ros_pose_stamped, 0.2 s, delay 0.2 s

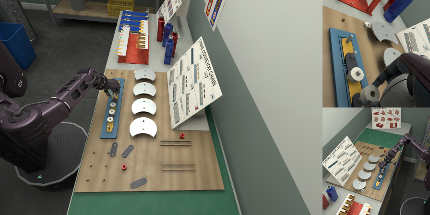R 507 -127 901, 0 0 -100, 87 48 0, 13, tips 13 21 104, 12 55 105, 5 38 54, -8 35 49, -19 35 44. Base. Camera 500 -714 1527, 27 56 -78, 95 -31 11
pose: {position: {x: 0.5067, y: -0.1271, z: 0.9008}, orientation: {x: 0.508, y: 0.862, z: 0.000, w: 0.001}}
gripper: {position: 0.0130}
thumb: {thumb_x: 0.0127, thumb_y: 0.0208, thumb_z: 0.1044}
index: {index_x: 0.0125, index_y: 0.0553, index_z: 0.1053}
middle: {middle_x: 0.0055, middle_y: 0.0376, middle_z: 0.0541}
ring: {ring_x: -0.0081, ring_y: 0.0350, ring_z: 0.0487}
little: {little_x: -0.0186, little_y: 0.0350, little_z: 0.0437}
base: {forward: 0.0000, left: 0.0000, turn_left: 0.000}

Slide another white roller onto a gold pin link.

pose: {position: {x: 0.5066, y: -0.1271, z: 0.8980}, orientation: {x: 0.508, y: 0.861, z: -0.001, w: 0.001}}
gripper: {position: 0.0000}
thumb: {thumb_x: 0.0129, thumb_y: 0.0290, thumb_z: 0.1025}
index: {index_x: 0.0138, index_y: 0.0474, index_z: 0.1032}
middle: {middle_x: 0.0055, middle_y: 0.0378, middle_z: 0.0542}
ring: {ring_x: -0.0082, ring_y: 0.0343, ring_z: 0.0495}
little: {little_x: -0.0184, little_y: 0.0350, little_z: 0.0436}
base: {forward: 0.0001, left: -0.0001, turn_left: 0.000}
